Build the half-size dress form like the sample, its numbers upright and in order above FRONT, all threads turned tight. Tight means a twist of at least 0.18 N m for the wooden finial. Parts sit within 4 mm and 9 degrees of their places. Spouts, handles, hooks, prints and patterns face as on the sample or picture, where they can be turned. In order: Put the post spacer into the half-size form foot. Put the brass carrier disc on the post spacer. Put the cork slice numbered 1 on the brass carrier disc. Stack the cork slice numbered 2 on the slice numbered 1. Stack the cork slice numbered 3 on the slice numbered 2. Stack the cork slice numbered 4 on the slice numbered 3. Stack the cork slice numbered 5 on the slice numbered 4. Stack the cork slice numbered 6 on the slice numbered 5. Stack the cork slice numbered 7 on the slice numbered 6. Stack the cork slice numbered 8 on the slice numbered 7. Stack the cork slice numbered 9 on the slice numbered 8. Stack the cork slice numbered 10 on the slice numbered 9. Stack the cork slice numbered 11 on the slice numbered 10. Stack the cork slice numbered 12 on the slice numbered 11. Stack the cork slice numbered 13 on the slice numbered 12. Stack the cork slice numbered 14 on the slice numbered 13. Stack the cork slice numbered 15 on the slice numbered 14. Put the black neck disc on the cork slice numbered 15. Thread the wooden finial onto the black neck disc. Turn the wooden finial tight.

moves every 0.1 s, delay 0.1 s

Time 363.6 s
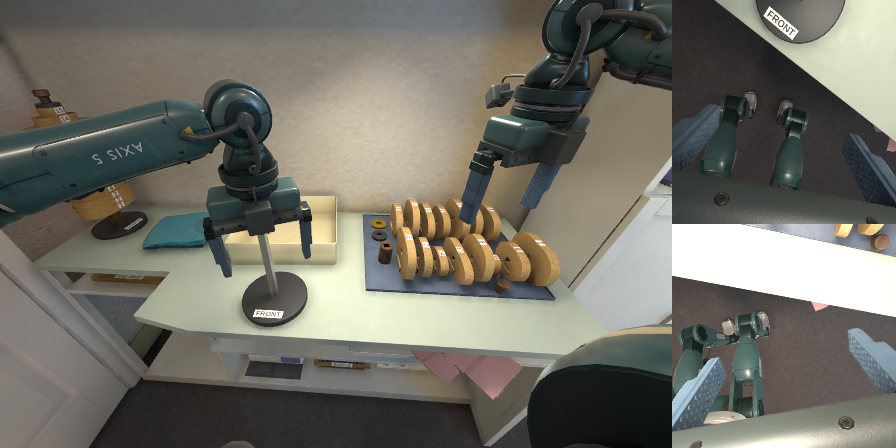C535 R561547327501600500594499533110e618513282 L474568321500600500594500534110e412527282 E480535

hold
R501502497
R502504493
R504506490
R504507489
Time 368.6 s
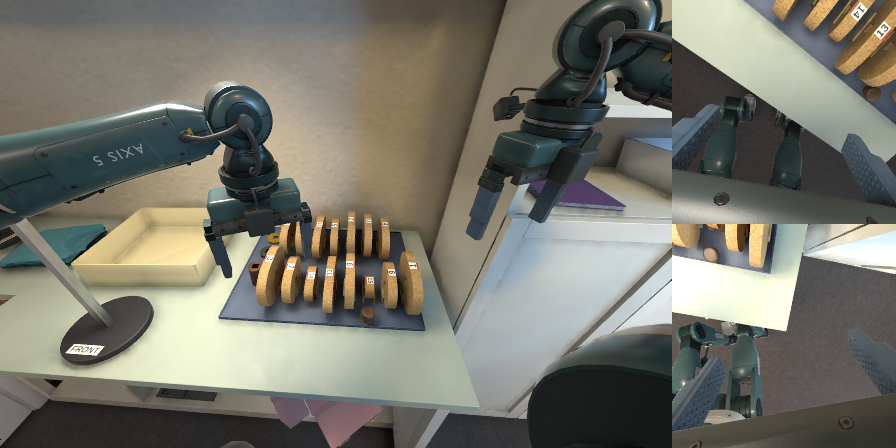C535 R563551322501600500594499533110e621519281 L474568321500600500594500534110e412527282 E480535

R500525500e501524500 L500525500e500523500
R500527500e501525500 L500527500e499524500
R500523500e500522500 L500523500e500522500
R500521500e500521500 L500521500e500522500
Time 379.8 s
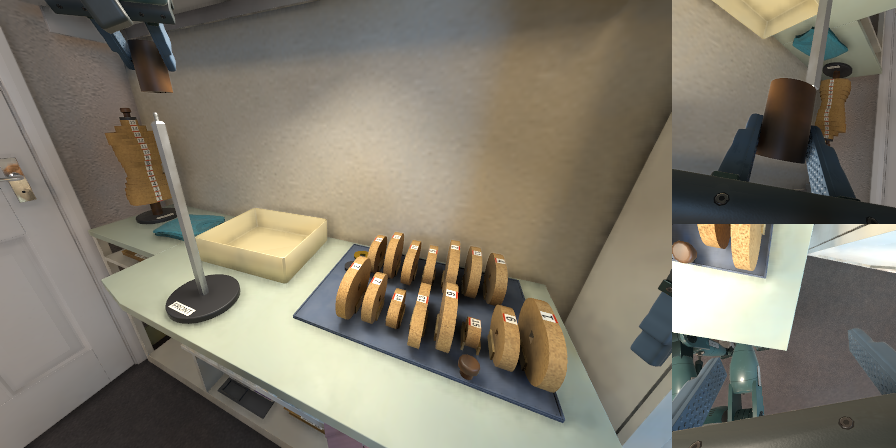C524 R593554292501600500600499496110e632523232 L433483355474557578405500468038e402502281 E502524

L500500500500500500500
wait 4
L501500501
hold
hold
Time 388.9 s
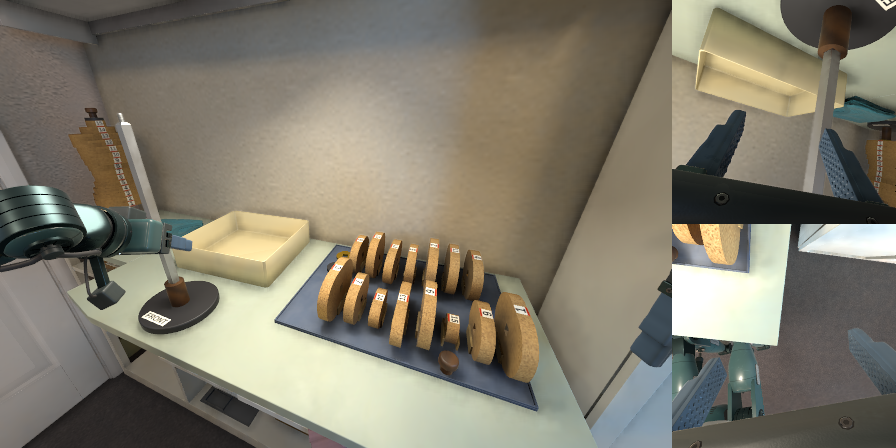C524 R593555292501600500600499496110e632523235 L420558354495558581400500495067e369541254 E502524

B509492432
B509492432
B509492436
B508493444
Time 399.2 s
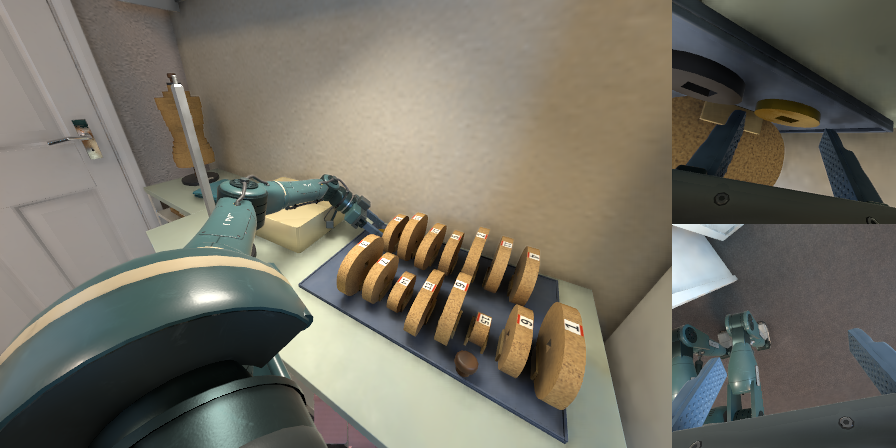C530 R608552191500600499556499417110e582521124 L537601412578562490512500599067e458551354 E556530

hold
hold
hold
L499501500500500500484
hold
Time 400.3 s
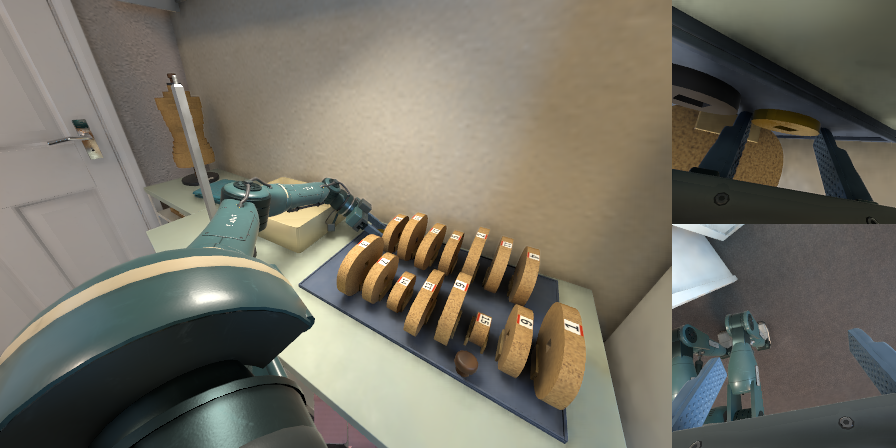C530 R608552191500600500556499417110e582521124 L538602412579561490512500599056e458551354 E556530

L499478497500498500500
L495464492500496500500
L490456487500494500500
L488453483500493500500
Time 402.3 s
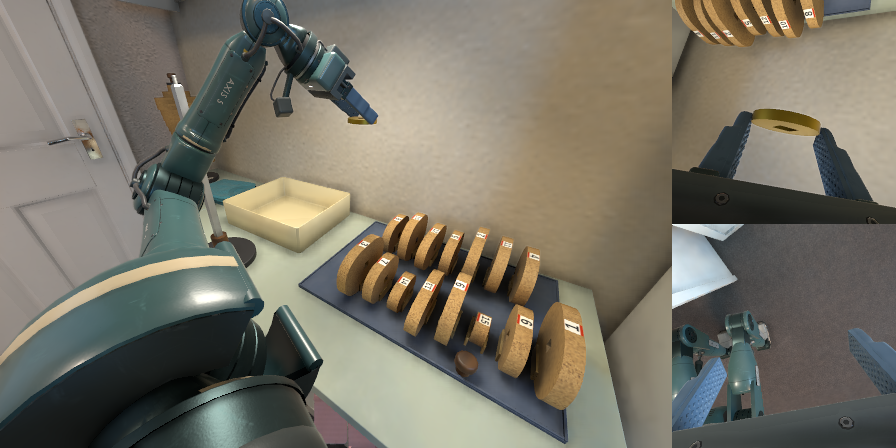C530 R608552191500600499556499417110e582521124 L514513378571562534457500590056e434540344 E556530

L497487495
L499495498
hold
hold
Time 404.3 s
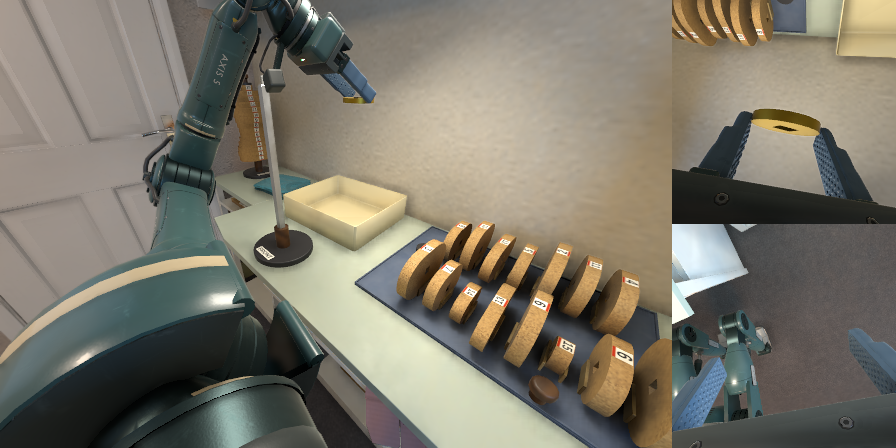C530 R608552191500600499556499417110e582521124 L512506375569562537453500588056e437537346 E556530

B470510572
B472510569
B474509564
L501500500 B478508555
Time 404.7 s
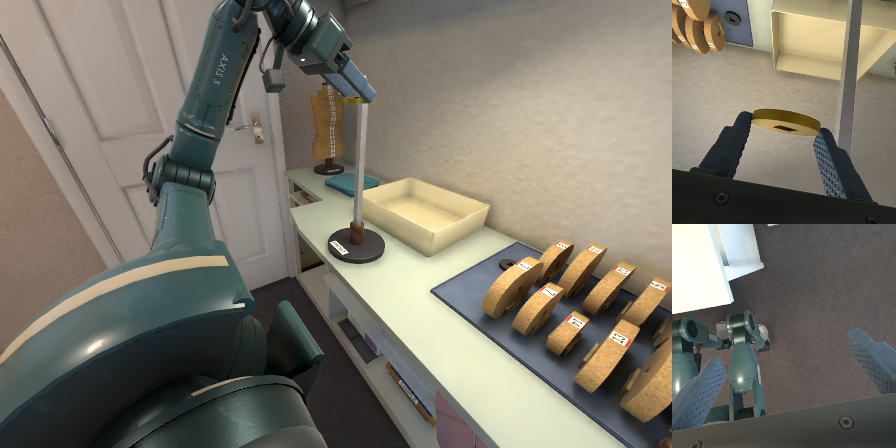C530 R608552191500600499556499417110e581521122 L512506375569562537453500588056e442537348 E556530

B482506544
B487505531
B493503517
hold
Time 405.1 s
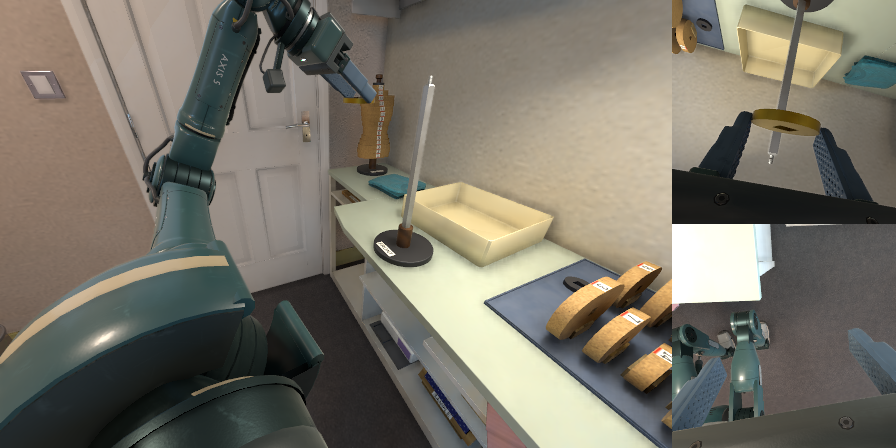C530 R608552191501600499556499417110e582521124 L512506375569562537453500588056e439537347 E556530

hold
hold
hold
hold
hold
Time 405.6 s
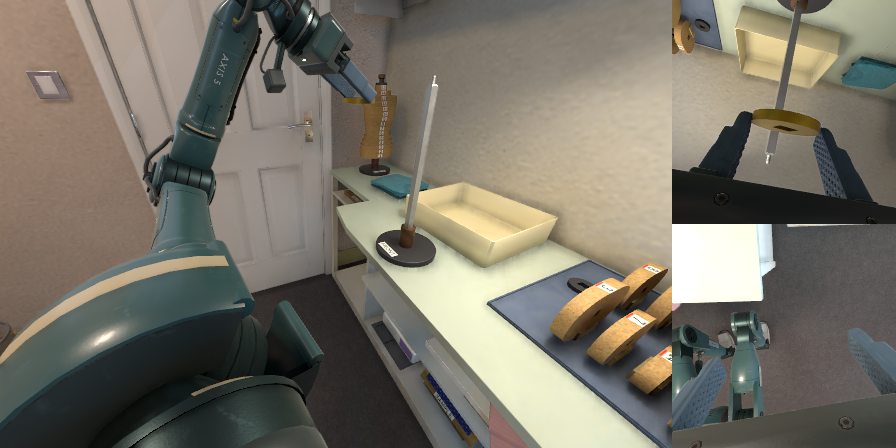C530 R608552191500600499556499417110e582521124 L512506375569562537453500588056e438537346 E556530

hold
E485498
E456494
E422489
E395485
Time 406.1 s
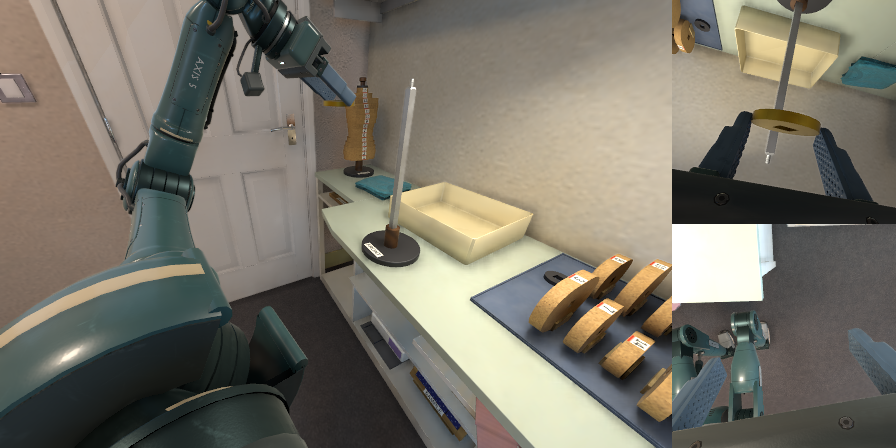C529 R612553207501600500567499426110e597521138 L489506375563562547440500580056e420537335 E547529

E382483
E387484
E409487
E443492
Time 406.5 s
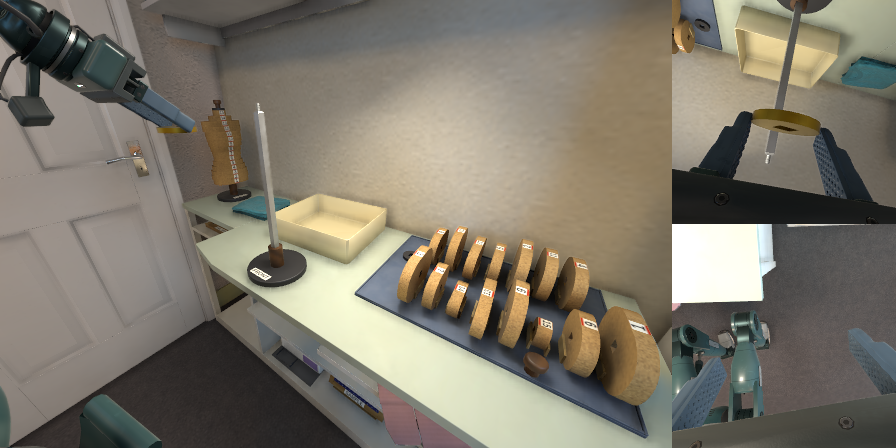C525 R609554261501600500594499466110e628523192 L422508353534562571410500543056e379539285 E520525

hold
hold
hold
hold
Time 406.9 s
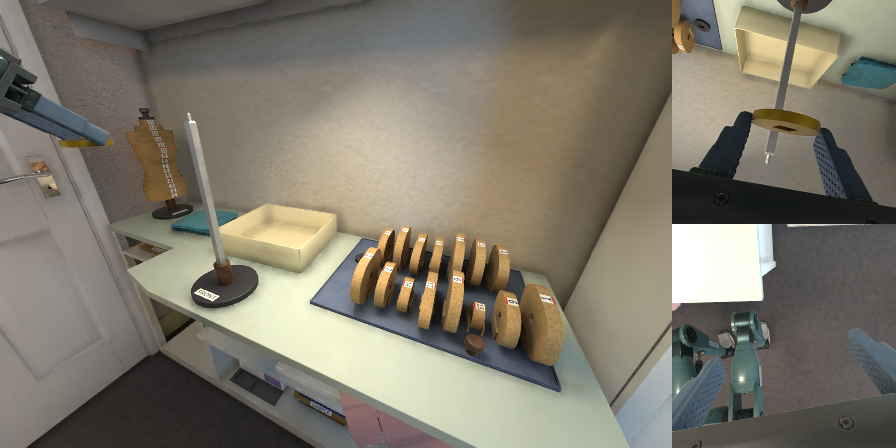C524 R605555271501600500597499475110e630523205 L410508344527562574406500534056e374539273 E514524

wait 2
L505498504
L511495510499499500500
L520492519497498501500
L528488526497497501500
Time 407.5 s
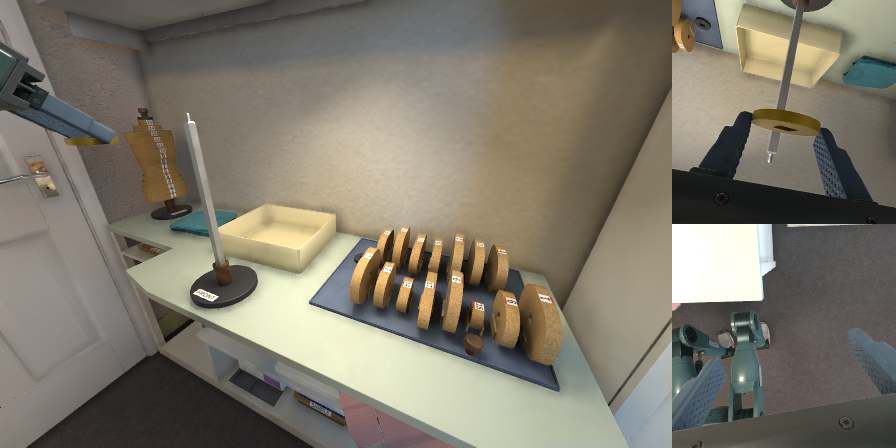C524 R605555271501600500597499475110e631523205 L412507346526562574406500533056e376538276 E514524

L534487529497495501500
L537487529497494502500
L540489526497492502500
L539491523499490501500
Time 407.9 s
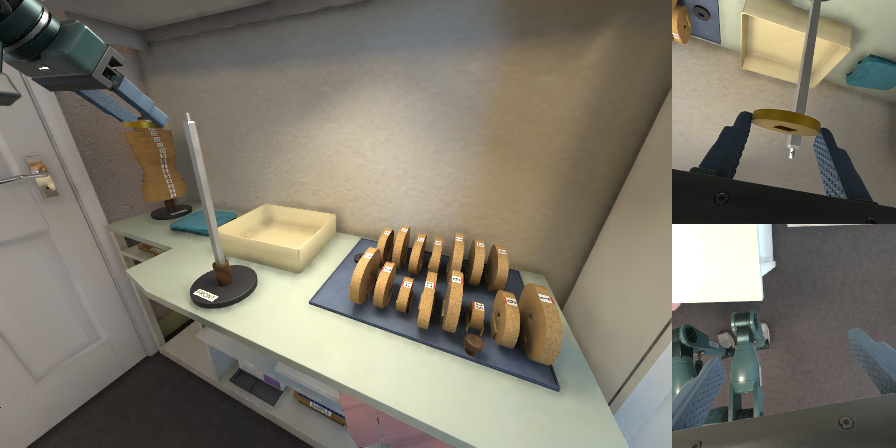C524 R605555271501600500597499475110e631523205 L427502359520567572404500527056e387529291 E514524

L529487529504491500500
L516483535507493498500
L508485530507496498500
L504490519505499499500
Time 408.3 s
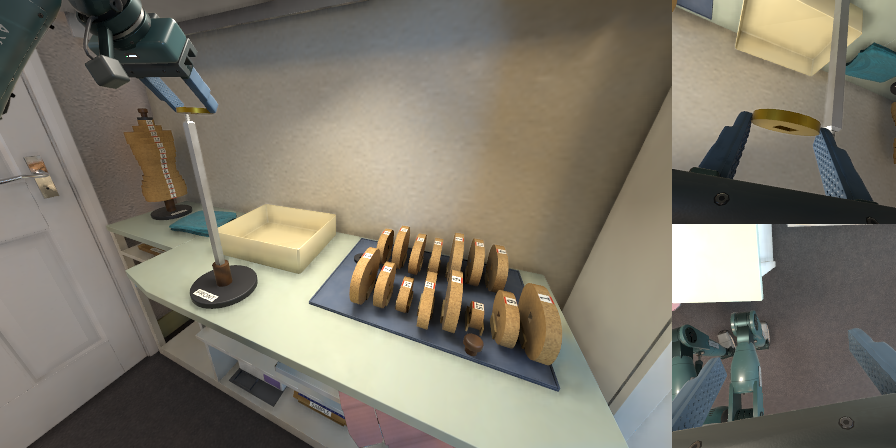C524 R605555271501600500597499475110e630523205 L439497372511565576401500514056e399521301 E514524

L501495508
hold
hold
hold
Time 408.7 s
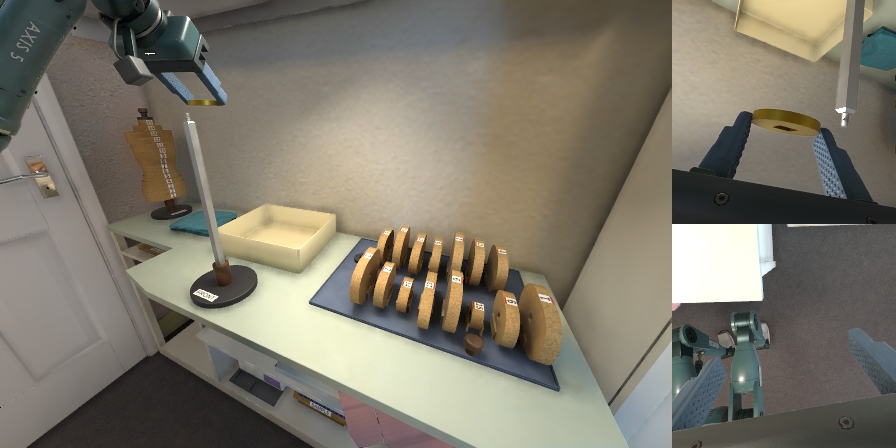C524 R605555271501600500597499475110e630523205 L440494377510561578401500513056e402520303 E514524

hold
hold
L500499500
hold
hold
L500499499
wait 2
L494500504
L487500508
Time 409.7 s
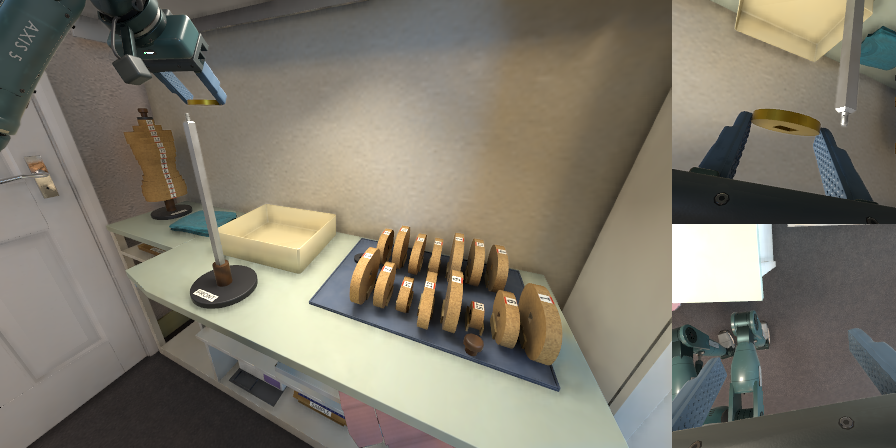C524 R605555271501600500597499475110e630523205 L440494377510561578401500513056e401520303 E514524

L478502514
L473502518
L473503518
L478505514
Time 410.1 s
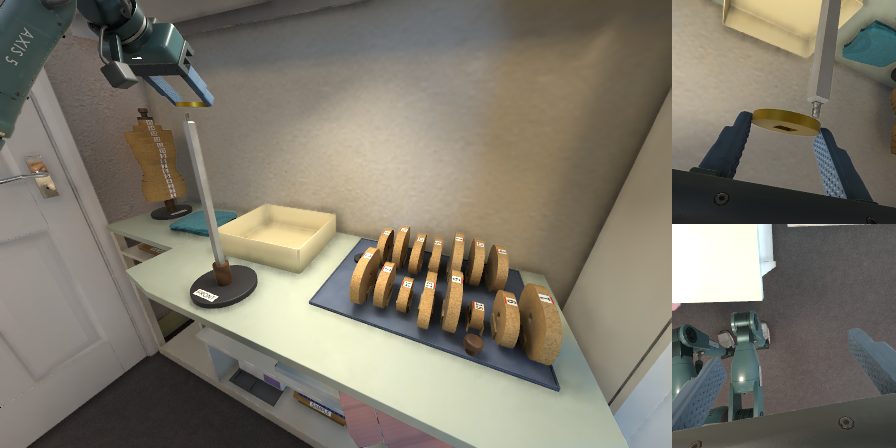C524 R605555271501600500597499475110e631523205 L430495383511562578401500513056e400521302 E514524

L486508509
L494512504
L499514501e491507495
L500515500
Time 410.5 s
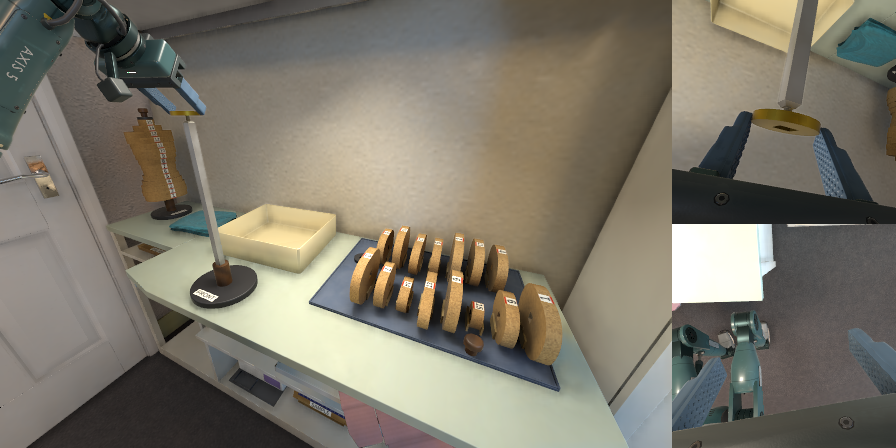C524 R605555271501600500597499475110e630523205 L425500387510561578401500513056e397524301 E514524

L500517499
L501522499
L500533500
L500543500
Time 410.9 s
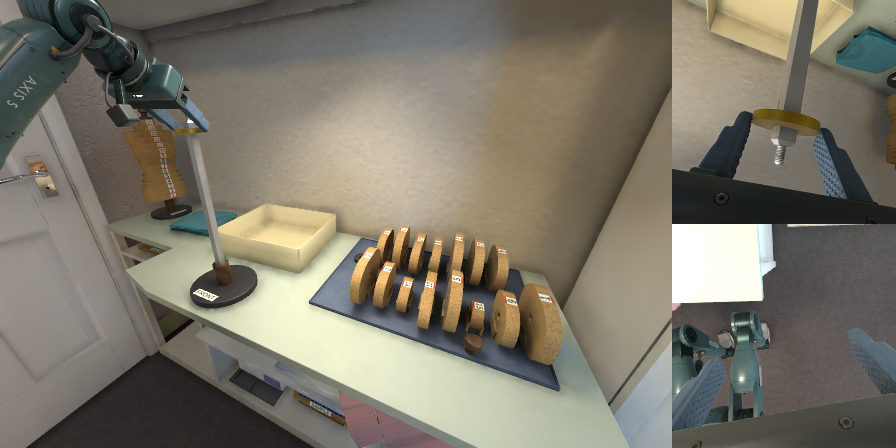C524 R605554271501600500597499475110e630523205 L425508387510561578401500513056e394528300 E514524

L500550500
L500551499
L500551499
L500552500
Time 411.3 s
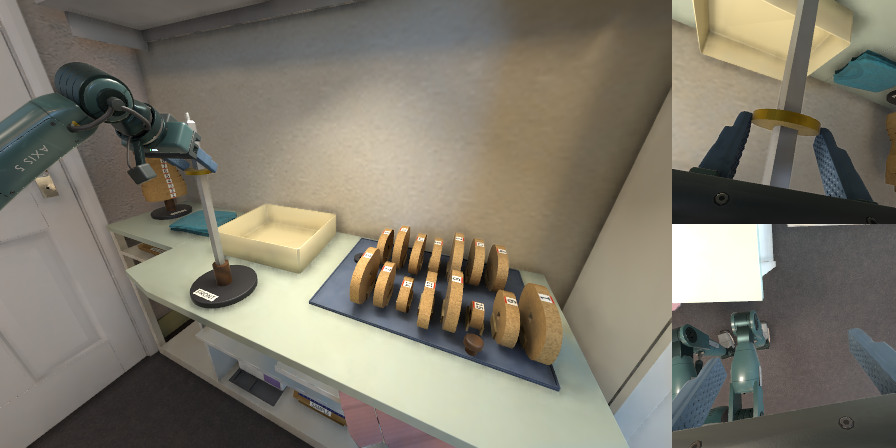C524 R605554271501600500597499475110e630523205 L425530387510561579401499513056e386538294 E514524

L500552500
L500551500499500499500
L499551499
L499551499
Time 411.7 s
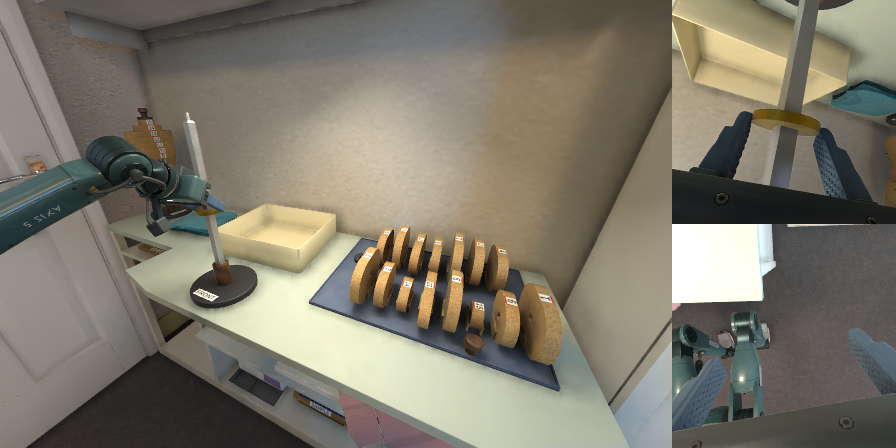C524 R605554271501600500597499475110e630523205 L425556387510562578401500513056e380546285 E514524

L500551500
L500551500
L500547499e496503494
L500541499
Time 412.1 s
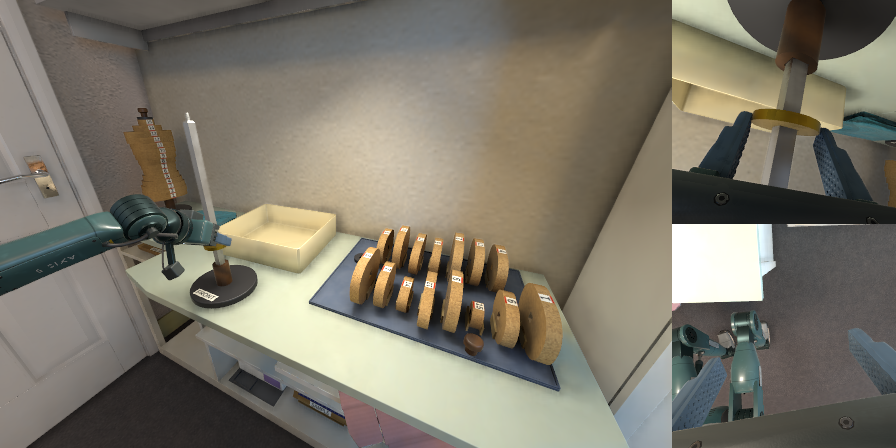C524 R605554271501600500597499475110e631523205 L425578387511562578401500513056e378549282 E514524

L500528500
L500519499
L500508499
hold
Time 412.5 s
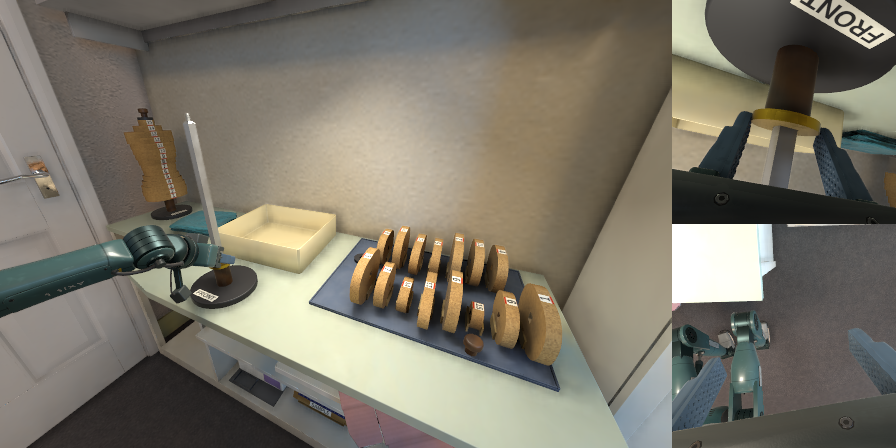C524 R605555271501600500597499475110e630523205 L425586387510561579401500513056e378550282 E514524

hold
L500506500499500500510
hold
hold
hold
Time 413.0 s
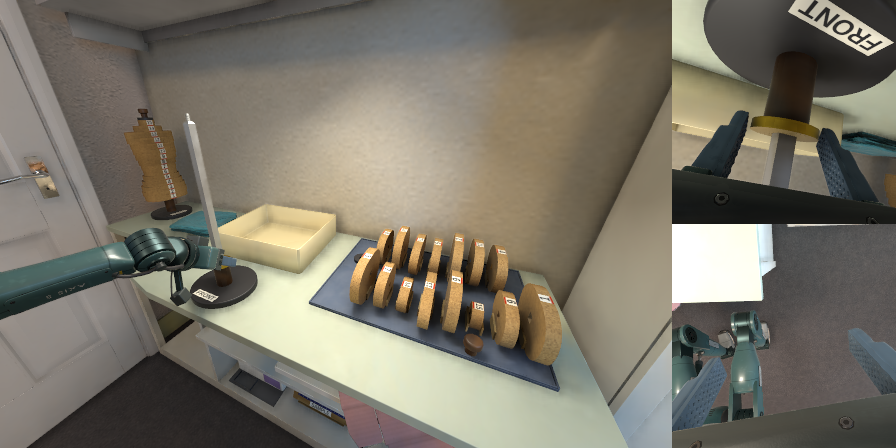C524 R605555271501600500597499475110e631523205 L425588387510561578401499514066e378551281 E514524

L500498499
L499496498
L499494496
L499491493
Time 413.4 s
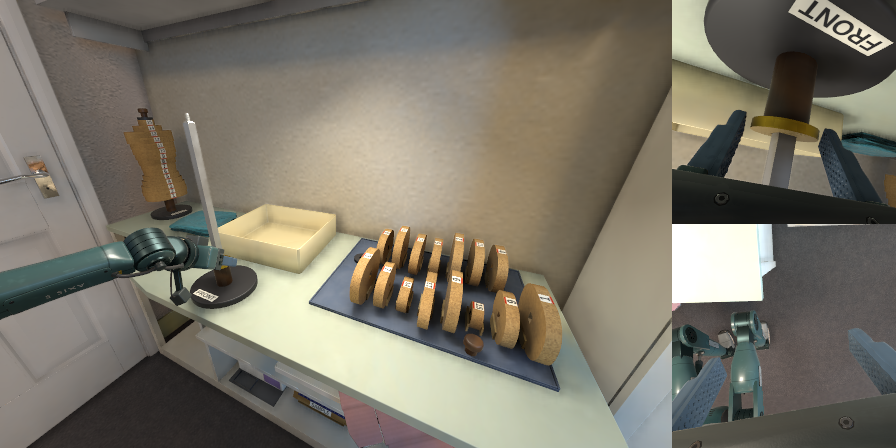C524 R605555271501600500597499475110e631523205 L425586386510561578401500514066e377550281 E514524

L500489491500500500470
L503486486500503501500
L508485481500506504500
L515484478500510507500
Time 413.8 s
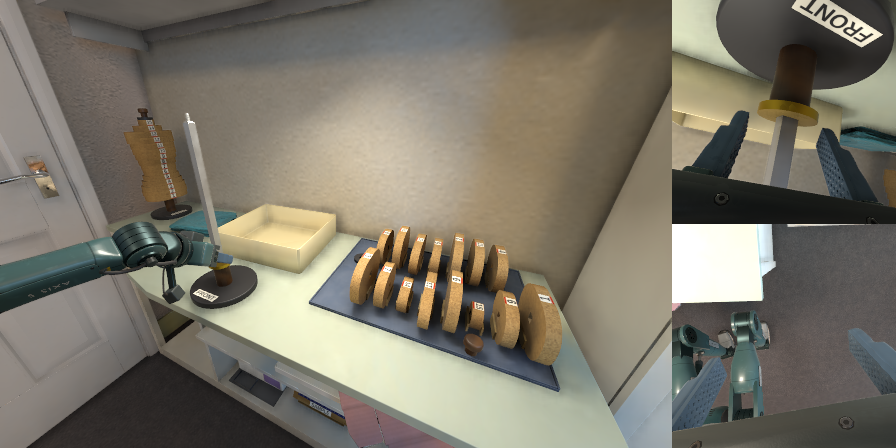C524 R605555271501600500597499475110e630523205 L425582382511561578401499515057e376549278 E514524

L522486475501513509500
L525488474501515509500
L524488474501515510500
L524488474501515510500
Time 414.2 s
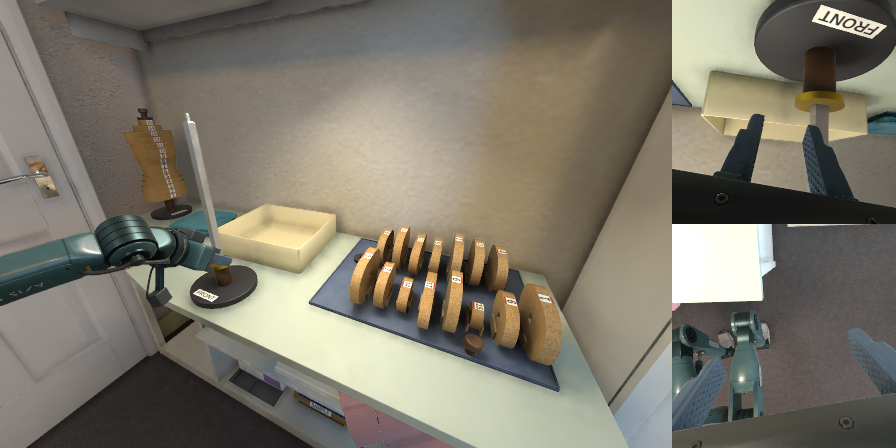C524 R605555271501600500597499475110e631523205 L435575370519562576408485535036e374547273 E514524

L525489474501515510500
L525489474501515509500
L524489474500515509500
L523488476500514509500
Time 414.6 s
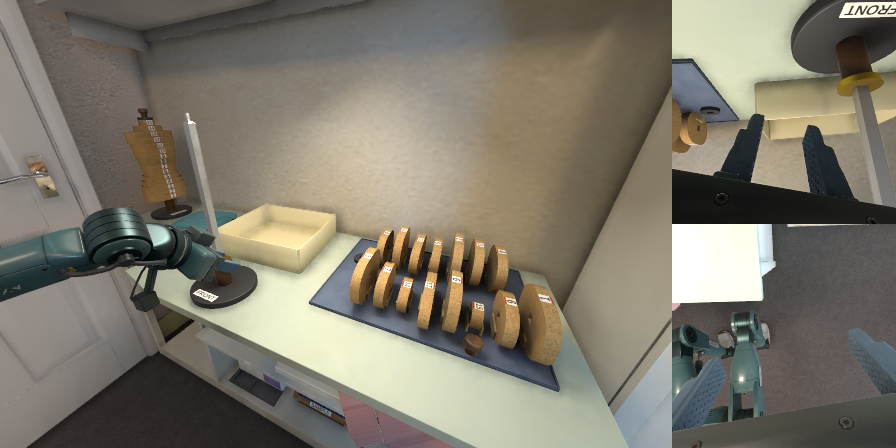C524 R605555271501600500597499475110e631523205 L446570358526565572421471554036e374546273 E514524

L521490478501513509500
L516493483501510506500
L509496489500506504500
L504498495
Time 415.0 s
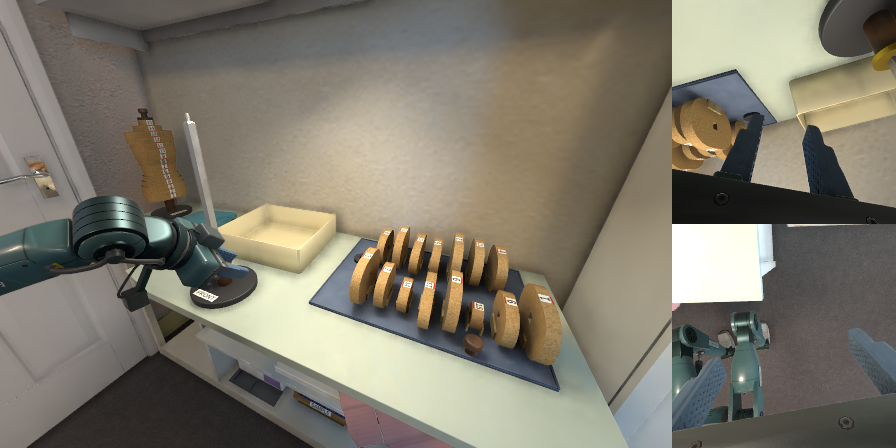C524 R605555271501600500597499475110e630523205 L453566350530567568434463566036e375546275 E514524

L502499499500501500500
hold
hold
B501499499
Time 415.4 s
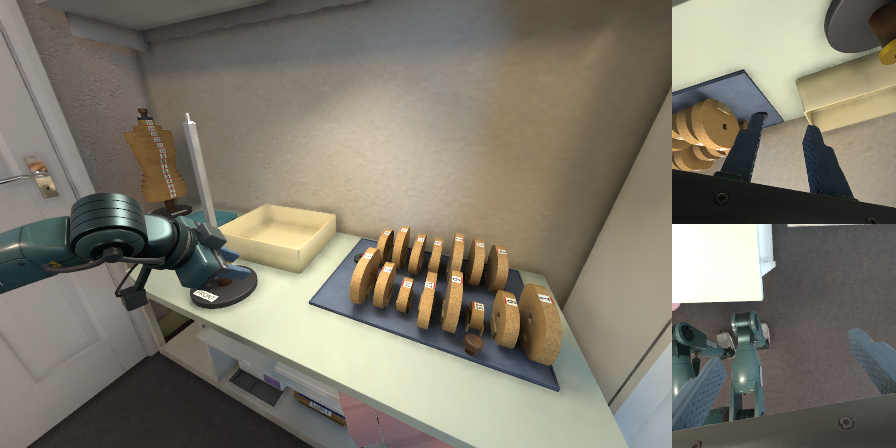C524 R605555271501600500597499475110e630523205 L455566349531567567437462567036e375546275 E514524

B503496493
B507490482
B512482469
B517475458
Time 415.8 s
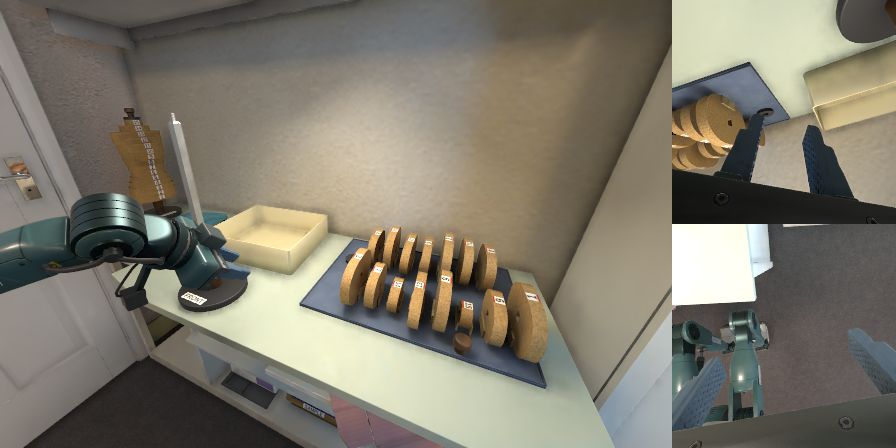C524 R605554271501600500597499475110e630523206 L455566349531567567437462567036e373546273 E514524

B520471450
B522467444
L500500500 B522466442
B521467444
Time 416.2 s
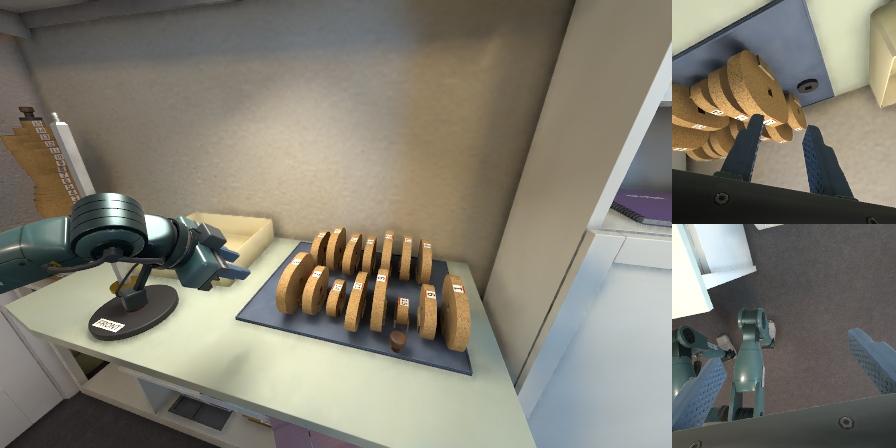C524 R605555271501600500597499475110e630523204 L455566349531567567437462567036e375546275 E514524

B520470448
B517475456
B513481466
B508488478
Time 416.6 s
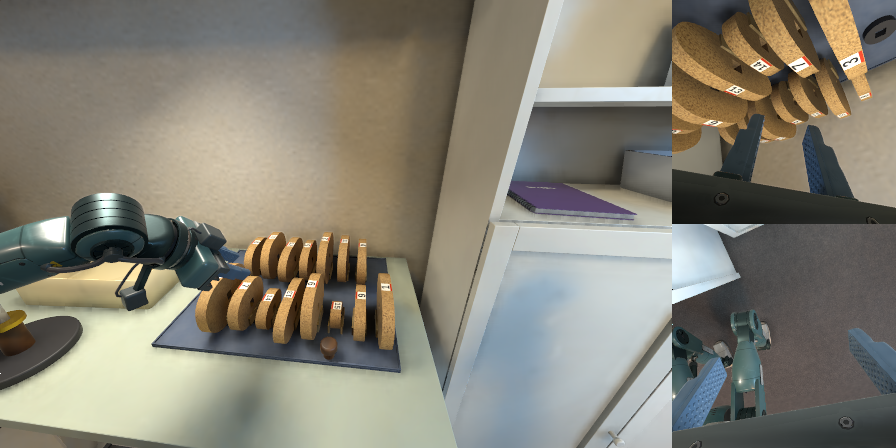C524 R605555271500600500597500475110e630523204 L454566349531568567437462567036e374546275 E514524

B504494490
hold
hold
hold
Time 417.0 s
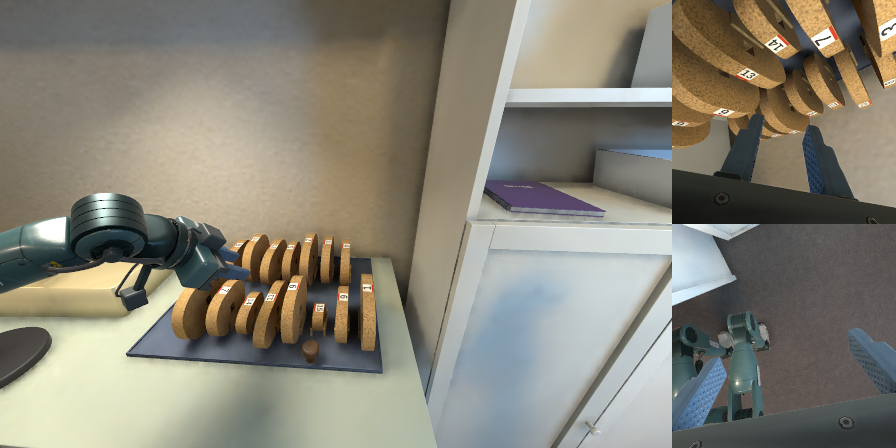C524 R605555271501600500597499475110e631523205 L455566349531567567437462567036e375546275 E514524

hold
hold
E507501
E529503
E562507
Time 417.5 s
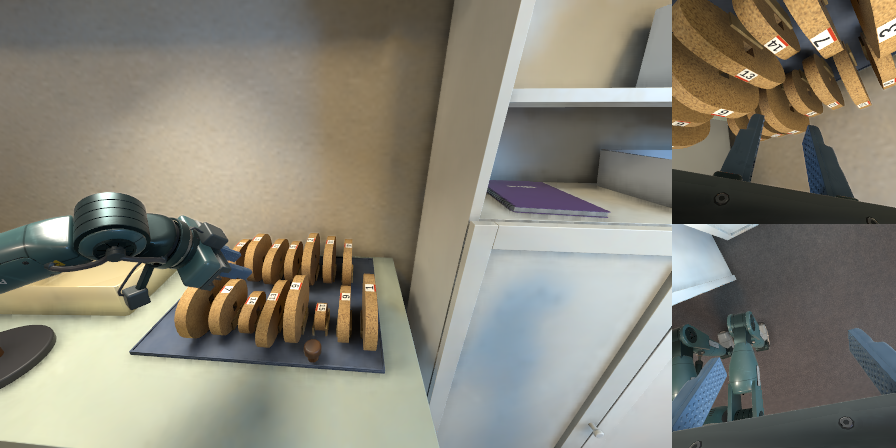C524 R605555269501600500596499474110e630523203 L457566350532567567438462568036e376546277 E515524

E592510
E608512
E605512
E583509
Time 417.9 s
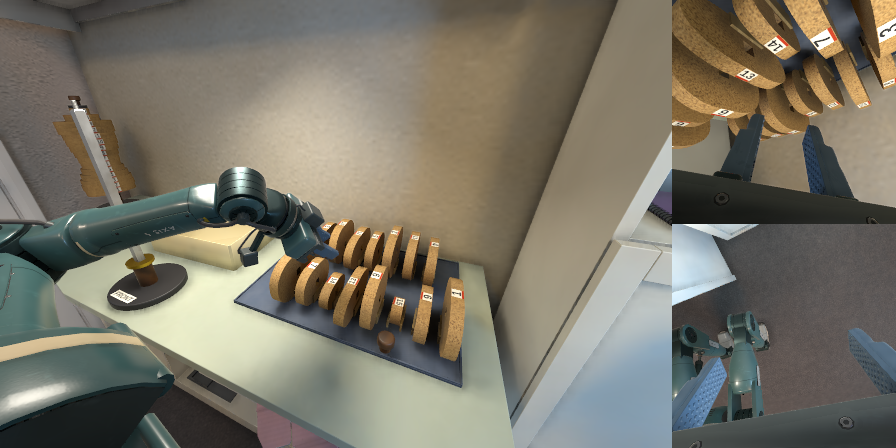C526 R614554228501600500580499440110e612522156 L505565358554567550468462587036e403545321 E537527

E550506
hold
hold
hold
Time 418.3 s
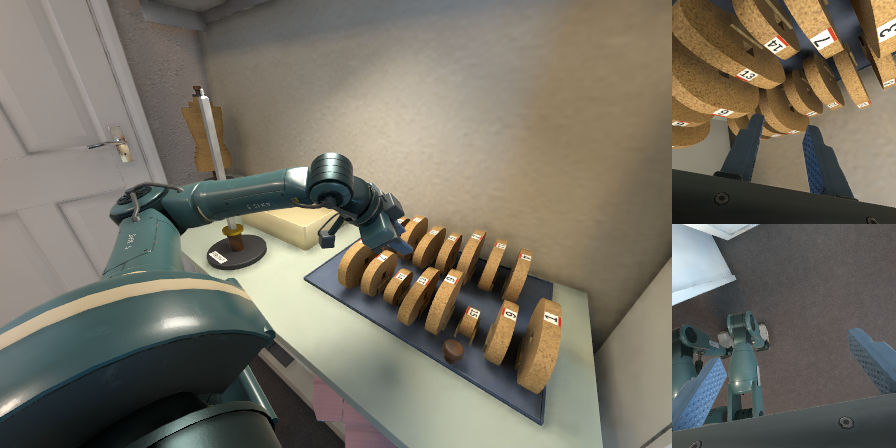C528 R611553202501600500564499423110e593522133 L535564354564567536488462592036e427545340 E550528

hold
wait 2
L500500500501502501500
L500500499502504503500
L501499498504508505500
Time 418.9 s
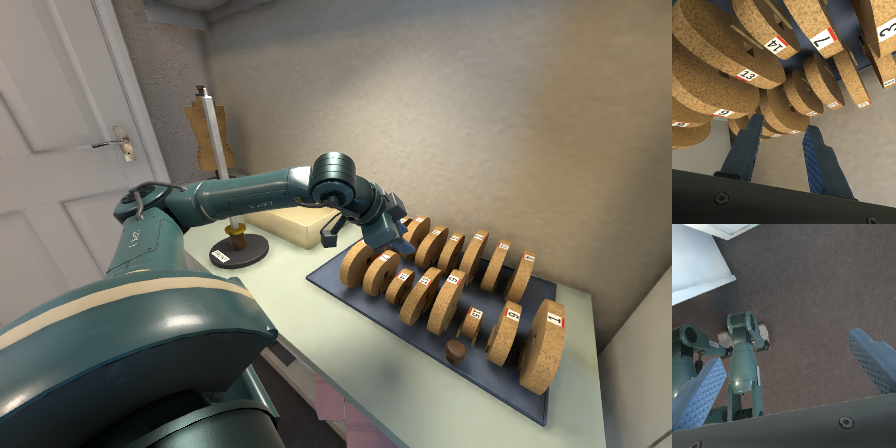C528 R611553202501600500564499423110e593522133 L535564353564568536490461592036e427545341 E550528

L503499497506512507500
L504499496507514509500
L505498495507514509500
L507497493507514509500
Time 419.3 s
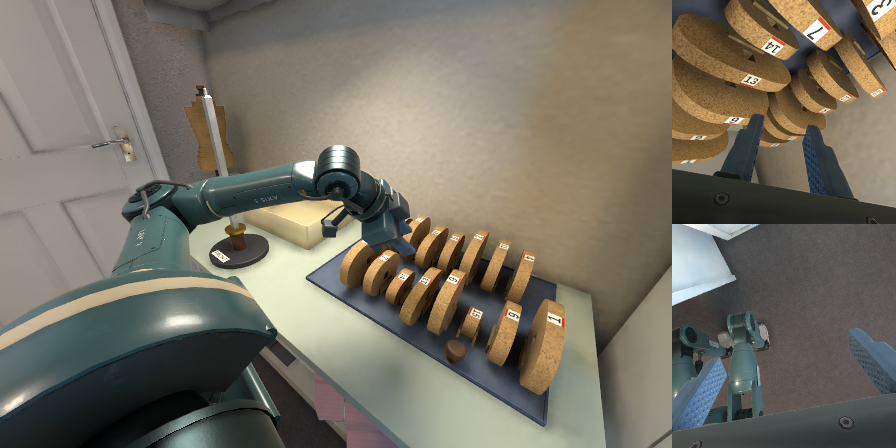C528 R611553202501600500564499423110e593522133 L536564352562572531509454588036e430545342 E550528

L508496492506514509500
L509495492506515509500
L509495492507515509500
L510496491507515509500
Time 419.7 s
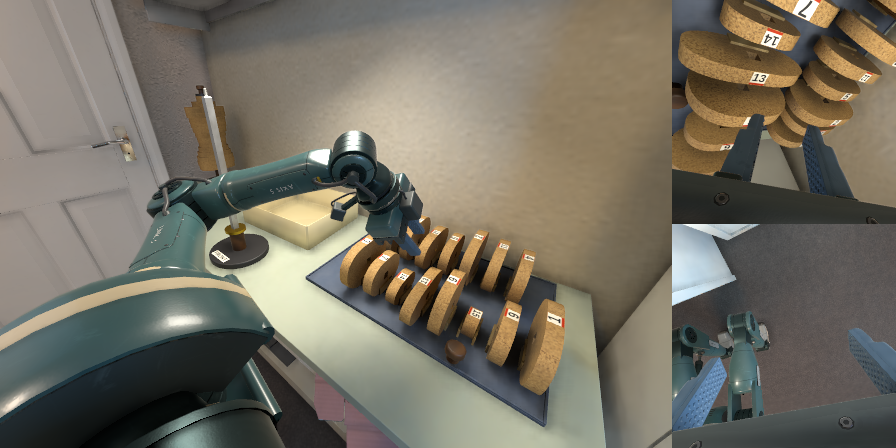C528 R611553202501600500564499423110e593522133 L540562349558578524537448577036e440544347 E550528

L511495490506515509500
L511494490506514509500
L512494489506514509500
L513494489506515509500
